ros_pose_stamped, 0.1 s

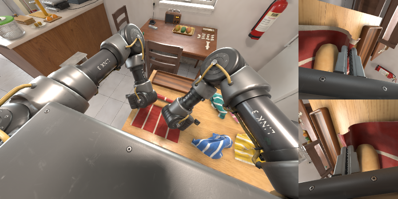R 488 -58 919, 76 1 -64, -64 0 -76, 2. L 495 191 922, 74 0 -67, 67 0 74, 6. Base. Camera 115 26 1495, 50 20 -84, 37 -93 0
right_pose: {position: {x: 0.4879, y: -0.0581, z: 0.9185}, orientation: {x: -0.643, y: 0.639, z: -0.297, w: 0.299}}
right_gripper: {position: 0.0019}
left_pose: {position: {x: 0.4953, y: 0.1915, z: 0.9216}, orientation: {x: 0.645, y: 0.648, z: 0.287, w: 0.288}}
left_gripper: {position: 0.0064}
base: {forward: 0.0000, left: 0.0000, turn_left: 0.000}

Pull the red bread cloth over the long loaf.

right_pose: {position: {x: 0.4801, y: -0.0588, z: 0.9204}, orientation: {x: -0.656, y: 0.652, z: -0.268, w: 0.269}}
right_gripper: {position: 0.0000}
left_pose: {position: {x: 0.4839, y: 0.1924, z: 0.9220}, orientation: {x: 0.656, y: 0.659, z: 0.262, w: 0.260}}
left_gripper: {position: 0.0041}
base: {forward: -0.0001, left: 0.0000, turn_left: 0.000}
